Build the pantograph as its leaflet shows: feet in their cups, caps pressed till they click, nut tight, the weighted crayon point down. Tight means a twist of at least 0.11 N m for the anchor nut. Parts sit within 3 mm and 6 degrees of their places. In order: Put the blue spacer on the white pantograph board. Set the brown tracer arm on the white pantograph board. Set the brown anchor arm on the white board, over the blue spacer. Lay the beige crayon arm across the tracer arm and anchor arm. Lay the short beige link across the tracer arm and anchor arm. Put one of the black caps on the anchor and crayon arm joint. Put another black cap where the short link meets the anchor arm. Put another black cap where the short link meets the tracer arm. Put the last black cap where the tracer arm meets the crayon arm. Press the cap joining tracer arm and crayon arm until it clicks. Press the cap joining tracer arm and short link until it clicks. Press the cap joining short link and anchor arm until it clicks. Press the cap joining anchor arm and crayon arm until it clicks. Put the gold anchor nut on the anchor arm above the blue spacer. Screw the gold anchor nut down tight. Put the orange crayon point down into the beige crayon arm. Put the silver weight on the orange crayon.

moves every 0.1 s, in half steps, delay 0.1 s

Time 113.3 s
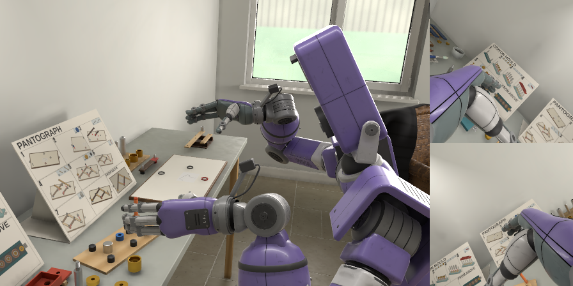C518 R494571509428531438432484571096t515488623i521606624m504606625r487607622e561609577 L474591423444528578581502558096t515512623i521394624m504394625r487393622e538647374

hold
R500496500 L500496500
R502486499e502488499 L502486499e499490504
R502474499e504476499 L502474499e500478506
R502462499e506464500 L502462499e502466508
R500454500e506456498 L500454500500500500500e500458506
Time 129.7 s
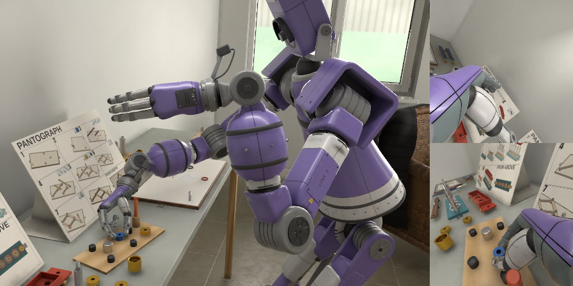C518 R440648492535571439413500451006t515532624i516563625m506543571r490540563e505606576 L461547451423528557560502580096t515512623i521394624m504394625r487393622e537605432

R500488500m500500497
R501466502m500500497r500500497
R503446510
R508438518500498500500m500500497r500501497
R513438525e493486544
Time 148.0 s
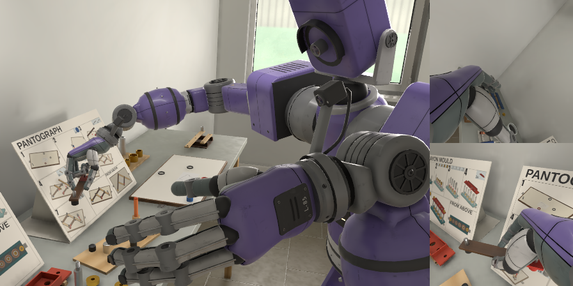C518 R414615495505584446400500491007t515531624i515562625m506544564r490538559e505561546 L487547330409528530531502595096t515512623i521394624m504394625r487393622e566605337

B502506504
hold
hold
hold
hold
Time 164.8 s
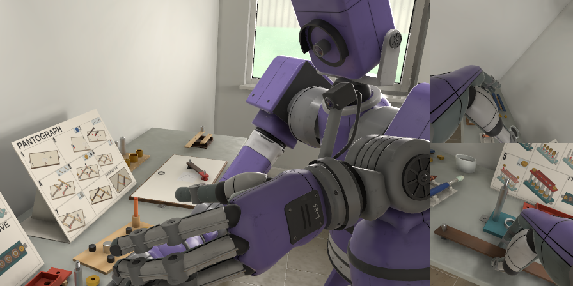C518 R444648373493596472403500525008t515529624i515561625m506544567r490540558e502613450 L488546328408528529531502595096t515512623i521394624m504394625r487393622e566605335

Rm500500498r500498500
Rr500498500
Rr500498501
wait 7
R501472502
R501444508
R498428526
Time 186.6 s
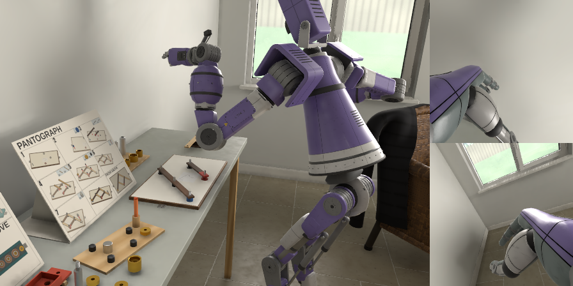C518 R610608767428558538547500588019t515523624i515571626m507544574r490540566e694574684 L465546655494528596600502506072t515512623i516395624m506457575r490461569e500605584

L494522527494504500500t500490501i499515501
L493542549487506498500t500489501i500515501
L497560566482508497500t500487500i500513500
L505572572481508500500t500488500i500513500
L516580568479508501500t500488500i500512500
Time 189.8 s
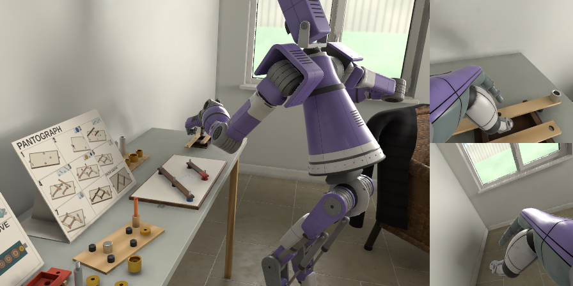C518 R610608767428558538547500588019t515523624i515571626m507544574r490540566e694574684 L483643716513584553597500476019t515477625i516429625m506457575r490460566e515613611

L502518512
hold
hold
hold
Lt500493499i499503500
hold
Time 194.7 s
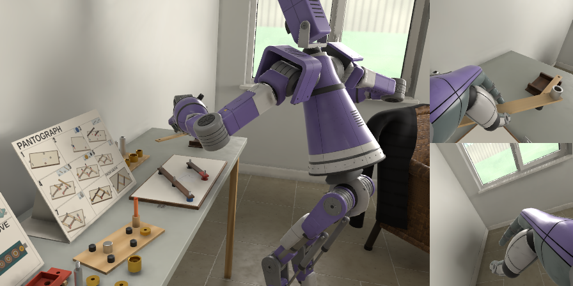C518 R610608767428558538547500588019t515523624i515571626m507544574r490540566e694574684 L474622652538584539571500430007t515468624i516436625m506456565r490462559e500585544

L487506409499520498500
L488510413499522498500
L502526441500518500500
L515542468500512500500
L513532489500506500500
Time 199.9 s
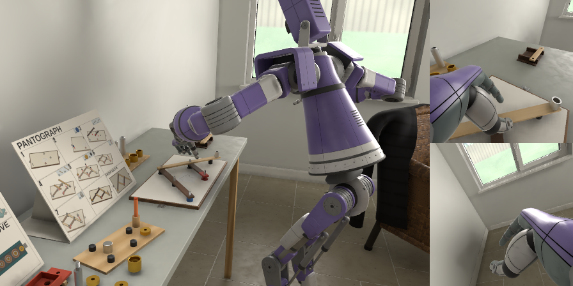C518 R610608767428558538547500588019t515523624i515571626m507544574r490540566e694574684 L483634633543584533562500421019t515477624i515429625m506457573r490460566e505571532

L514456594500474500500m500500501
L517468604500472500500
L516478606500472500500
L515482609500472500500
L517486608500472500500
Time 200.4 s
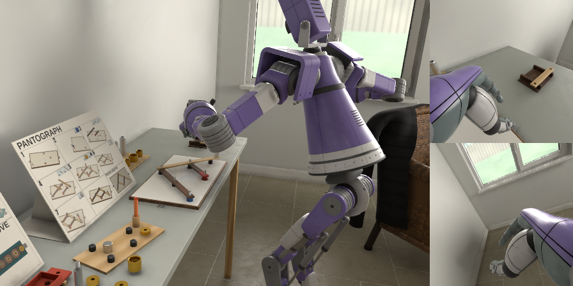C518 R610608767428558538547500588019t515523624i515571626m507544574r490540566e694574684 L487626659534584542578499438019t515477624i515429625m506457574r490460566e504595550

L518486608501472502500
L518490606501472502500
L519494610501472502500
L519500610500472500500
L518512608500472500500
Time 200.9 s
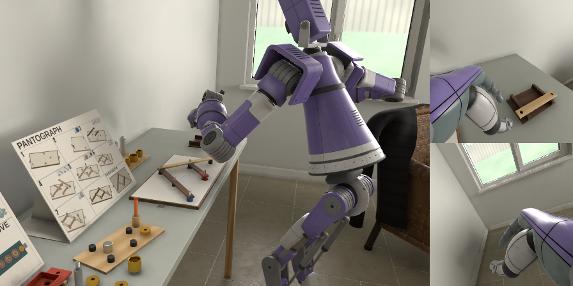C518 R610608767428558538547500588019t515523624i515571626m507544574r490540566e694574684 L491624688523584549591499459019t515477624i515429625m506457574r490460566e508612583

L518528601501472502500
L516544581501478502500
L512556557501484502500
L506550532501490502500
L504528511
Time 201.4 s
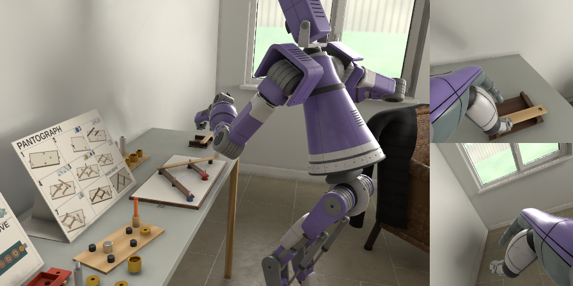C518 R610608767428558538547500588019t515523624i515571626m507544574r490540566e694574684 L494634707513584553597500476019t515477624i515429625m506457574r490460566e517617603

L501508502500498500500
L499502498
hold
hold
L499514509t500499500i500502500
L498530520t500500501i500501500e501498510
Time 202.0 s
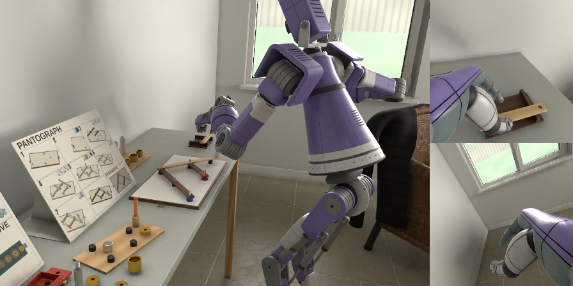C518 R610608767428558538547500588019t515523624i515571626m507544574r490540566e694574684 L494635708513584553597500476019t515477624i515429625m506457574r490460566e518617603

L498540526t500500501
L500538525t500501500
L503534522t500500499
L504526518
L501514510
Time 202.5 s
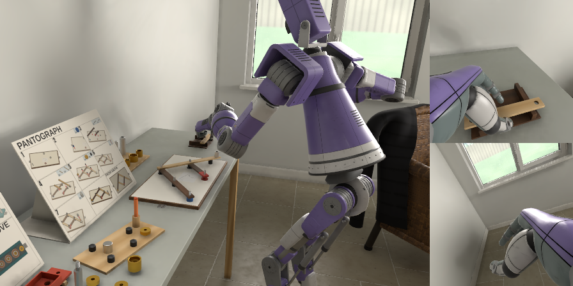C518 R610608767428558538547500588019t515523624i515571626m507544574r490540566e694574684 L494645714513584553597500476018t515477624i515430626m506457574r490460566e520617608

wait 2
L500500500
Lt500498501i500503500
Lt500496501i500505500
Lt500496500i500505500
Lt500494500i500506500
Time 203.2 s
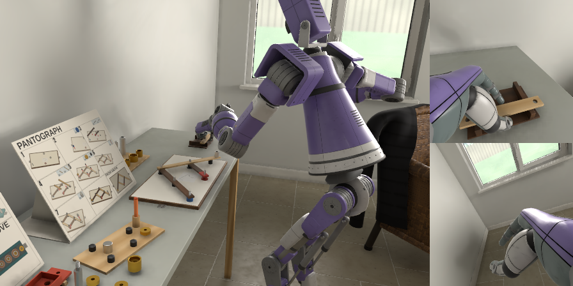C518 R610608767428558538547500588019t515523624i515571626m507544574r490540566e694574684 L495645714513584553597500476013t515474625i515434626m506457574r490460566e521617608

Lt500494500i500506500
Li501506500
Lt500497499i501504499
Lt500491497i501510497m500500498r500500498
Lt501485495i502515495m500500497r500500497
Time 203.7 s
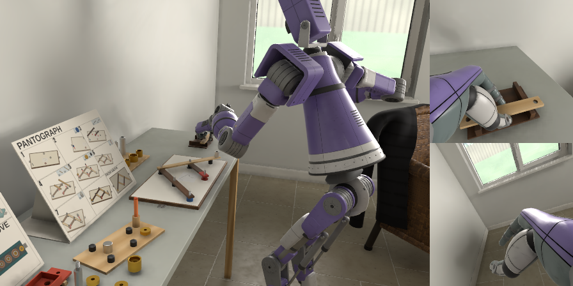C518 R610608767428558538547500588019t515523624i515571626m507544574r490540566e694574684 L495645714513584553597500476009t515471625i516438626m506457574r490460566e521617608

Lt501484495i502515495m500500497
Lt502483495i503517494m500500497r500500497
Lm500500497r500500497
Lm500500497
Lm500500497r500499497
hold
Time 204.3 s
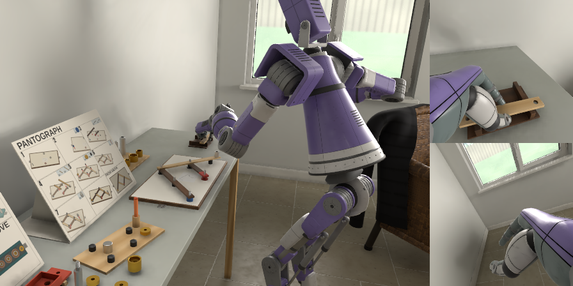C518 R610608767428558538547500588019t515523624i515571626m507544574r490540566e694574684 L495645714513584553597500476008t515470624i516438626m507456568r490459559e521617608

Lm500500497r500499497
hold
Lm500500497r500502499
hold
Lm500500499
Lr500502501
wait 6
L500480500
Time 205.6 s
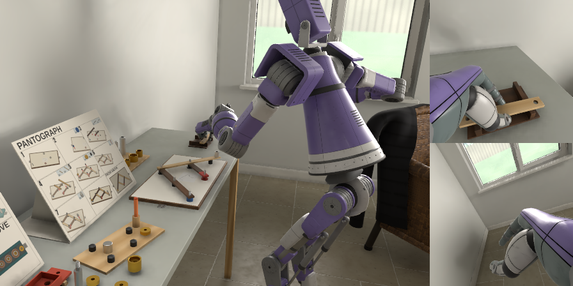C518 R610608767428558538547500588019t515523624i515571626m507544574r490540566e694574684 L495645714513584553597500476008t515470624i516438626m507456564r490462558e521617608

L502458499
L503436497e476484504
L506424494e460474500
L510412491e461472504
L513414487e473478509
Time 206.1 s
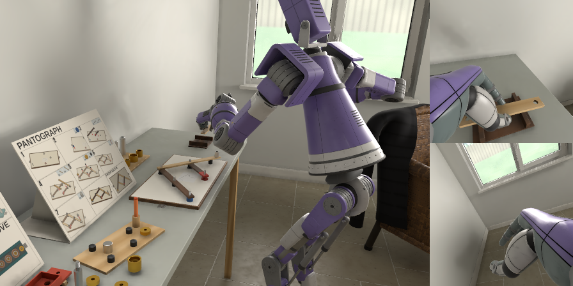C518 R610608767428558538547500588019t515523624i515571626m507544574r490540566e694574684 L496629713512584553597500477008t515470624i516438626m507456564r490462558e514613609

L515424487e482482510
L511436490
L506460494
hold
hold
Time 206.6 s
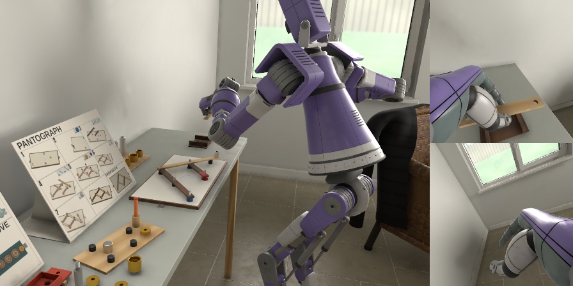C518 R610608767428558538547500588019t515523624i515571626m507544574r490540566e694574684 L498616711513584553597500476008t515470624i516438626m507456564r490462558e512610611

hold
B498502503
B493507512
B486514524
B478521536
L498498494502500499500 B471527546
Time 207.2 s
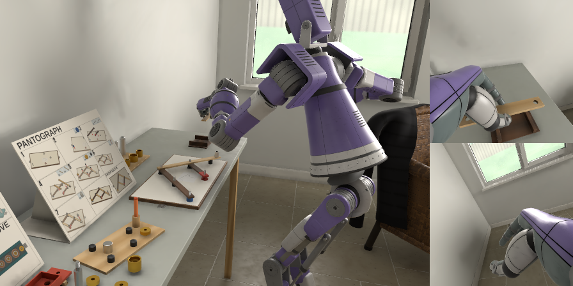C518 R601609761426558534541501591019t515523624i515571626m507544574r490540566e690574682 L493616697509584553598500483008t515470624i516438626m507456564r490462558e512610598

B467530552
B465532556
B465532557
B468530552
B471526547
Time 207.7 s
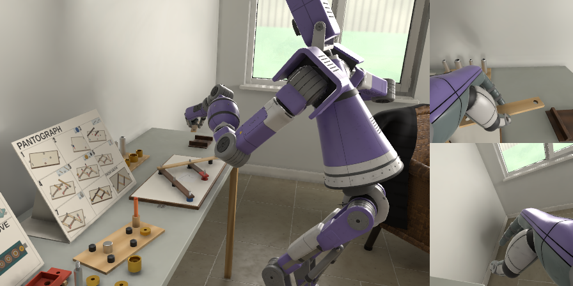C518 R575608734420558519523500597019t515523624i515571626m507544574r490540566e677574674 L481616650499584555600500502008t515470624i516438626m507456564r490462558e520610558

B477521537
B485514525
B493507512
hold
L499502504
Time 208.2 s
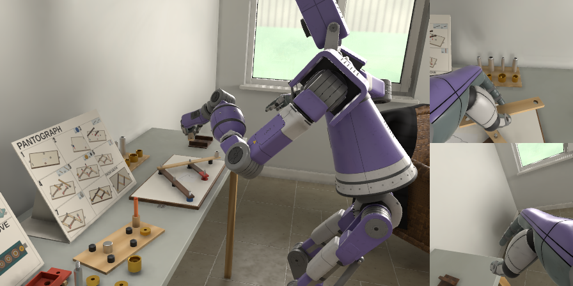C518 R566608722419558512515500599019t515523624i515571626m507544574r490540566e673574670 L479615631495584555600500510008t515470624i516438626m507456564r490462558e525610542

hold
hold
hold
hold
hold
L498504480500514500500
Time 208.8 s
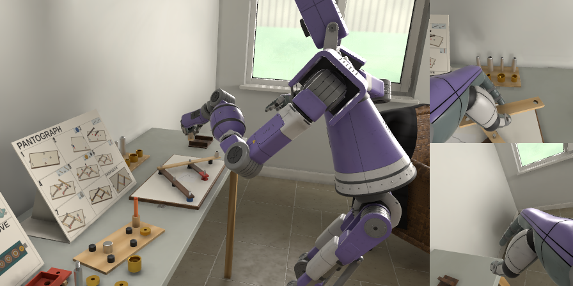C518 R566608722419558512515500599019t515523624i515571626m507544574r490540566e673574671 L480616632495584555600500510008t515470624i516438626m507456564r490462558e525610542

L495510459500526500500
L493512447500534500500
L494510449500534500500
L494512449500536500500
L495514451499536498500
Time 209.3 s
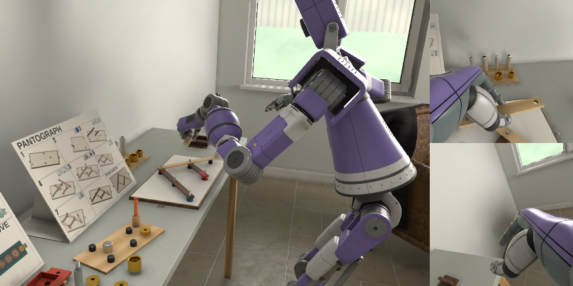C518 R566608722419558512515500599019t515523624i515571626m507544574r490540566e673574671 L479618621508584554599500485008t515470624i516438626m507456564r490462558e524608524

L492514450499534498500
L494514449500534500500
L494516449500534500500
L495518453500534500500
L493520452499536498500
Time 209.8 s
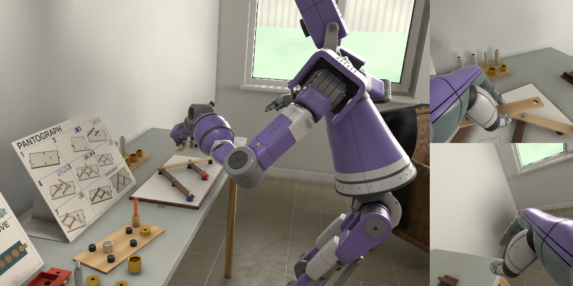C518 R566608722419558512515500599019t515523624i515571626m507544574r490540566e673574671 L478622608524584548589500455008t515470624i516438626m507456564r490462558e523602509

L493520454499536498500
L493520454500534500500
L496522455500534500500
L498526456500536500500
L501530464500534500500
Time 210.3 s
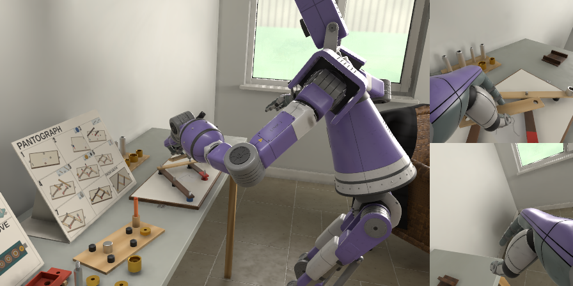C518 R566608722419558512515500599019t515523624i515571626m507544574r490540566e673574671 L477628595538584538571499430008t515470624i516438626m507456564r490462558e522598503

L508538479500528500500
L515540495500520500500
L513528502
L505510503500504500500
L500500500e497494497
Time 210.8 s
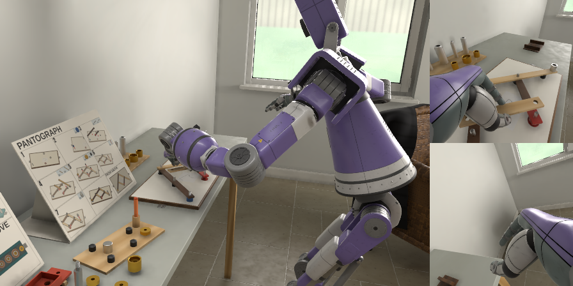C518 R566608722419558512515500599019t515523624i515571626m507544574r490540566e673574671 L479636592545584531557500418008t515470624i516438626m507456564r490462558e523600504

L500500500
hold
L502500499
L504502494500498500500
L508504491
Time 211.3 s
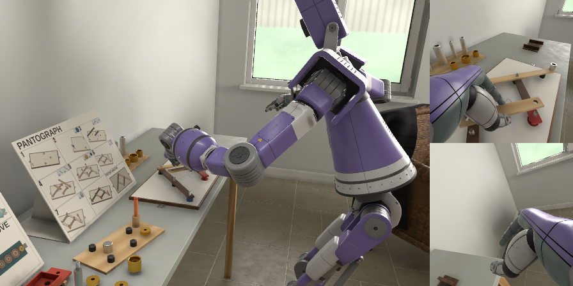C518 R566608722419558512515500599019t515523624i515571626m507544574r490540566e673574671 L479636591545584531557500418008t515470624i516438626m507456564r490462558e523599503

L509508489499498498500
L508508491
L505510496500498500500
L502510499
hold
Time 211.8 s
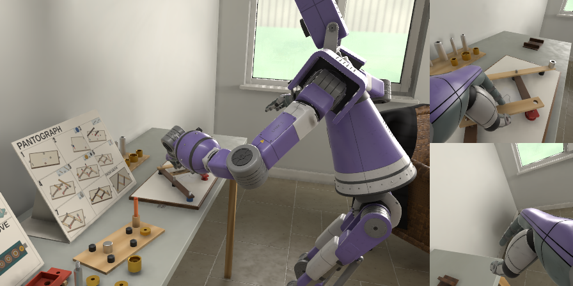C518 R566608722419558512515500599019t515523624i515571626m507544574r490540566e673574671 L481638590545584531558499419008t515470624i516438626m507456564r490462558e525600501

L500502500
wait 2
L500502500
L500506500502500499500
L500510500
L500512500
